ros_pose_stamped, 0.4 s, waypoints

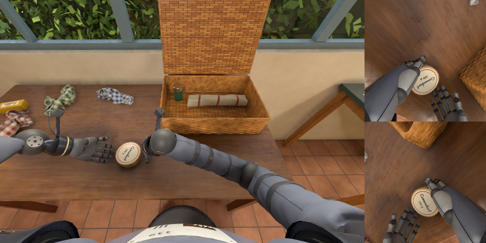R 381 206 107, 9 95 -30, 30 -31 -90, 29, tips 56 104 74, 26 143 97, 4 153 102, -18 145 98, -40 123 85. L 380 264 108, 10 -95 -30, -30 -31 90, 28, tips 56 -104 74, 26 -140 101, 4 -153 102, -18 -145 98, -39 -120 88. Base. Head 0 52. Camera 125 0 594, 62 0 -79, 0 -100 0
right_pose: {position: {x: 0.3808, y: 0.2060, z: 0.1072}, orientation: {x: -0.799, y: -0.096, z: -0.124, w: 0.580}}
right_gripper: {position: 0.0293}
right_thumb: {thumb_x: 0.0557, thumb_y: 0.1039, thumb_z: 0.0742}
right_index: {index_x: 0.0265, index_y: 0.1434, index_z: 0.0966}
right_middle: {middle_x: 0.0041, middle_y: 0.1530, middle_z: 0.1023}
right_ring: {ring_x: -0.0178, ring_y: 0.1448, ring_z: 0.0977}
right_little: {little_x: -0.0397, little_y: 0.1230, little_z: 0.0854}
left_pose: {position: {x: 0.3803, y: 0.2643, z: 0.1082}, orientation: {x: 0.800, y: -0.093, z: 0.129, w: 0.579}}
left_gripper: {position: 0.0281}
left_thumb: {thumb_x: 0.0560, thumb_y: -0.1037, thumb_z: 0.0743}
left_index: {index_x: 0.0261, index_y: -0.1404, index_z: 0.1009}
left_middle: {middle_x: 0.0041, middle_y: -0.1531, middle_z: 0.1020}
left_ring: {ring_x: -0.0179, ring_y: -0.1448, ring_z: 0.0978}
left_little: {little_x: -0.0393, little_y: -0.1204, little_z: 0.0884}
base: {forward: 0.0000, left: 0.0000, turn_left: 0.000}
head: {pan: 0.001, tilt: 0.907}

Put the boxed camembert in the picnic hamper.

right_pose: {position: {x: 0.3818, y: 0.2250, z: 0.1073}, orientation: {x: -0.800, y: -0.096, z: -0.124, w: 0.580}}
right_gripper: {position: 0.0296}
right_thumb: {thumb_x: 0.0560, thumb_y: 0.1038, thumb_z: 0.0741}
right_index: {index_x: 0.0270, index_y: 0.1435, index_z: 0.0969}
right_middle: {middle_x: 0.0042, middle_y: 0.1528, middle_z: 0.1025}
right_ring: {ring_x: -0.0177, ring_y: 0.1449, ring_z: 0.0976}
right_little: {little_x: -0.0397, little_y: 0.1233, little_z: 0.0856}
left_pose: {position: {x: 0.3814, y: 0.2454, z: 0.1082}, orientation: {x: 0.800, y: -0.092, z: 0.129, w: 0.579}}
left_gripper: {position: 0.0277}
left_index: {index_x: 0.0266, index_y: -0.1429, index_z: 0.0978}
left_middle: {middle_x: 0.0044, middle_y: -0.1524, middle_z: 0.1024}
left_ring: {ring_x: -0.0180, ring_y: -0.1448, ring_z: 0.0979}
left_little: {little_x: -0.0401, little_y: -0.1230, little_z: 0.0848}
